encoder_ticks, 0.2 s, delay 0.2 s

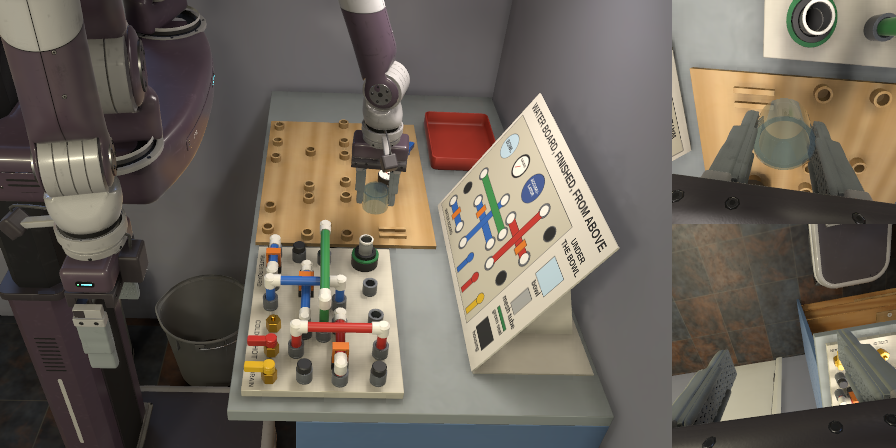R joints 80 15 16 148 -3 1 -77, 94 -381 247, 0 0 -100, 0 100 0, 94. L joints -18 38 50 71 -1 21 104, 428 68 102, 0 1 -100, -99 11 0, 47. Torso joints 926. Base. Camera 322 -905 828, 3 77 -63, 100 -1 4
2959,2222,2226,3728,2015,2063,1170,94,1839,2478,2620,2853,2032,2291,3226,47,926,0,0,2048

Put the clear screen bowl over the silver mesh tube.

2959,2222,2226,3729,2017,2063,1169,94,1730,2477,2596,2843,2045,2328,3713,37,926,0,0,2048
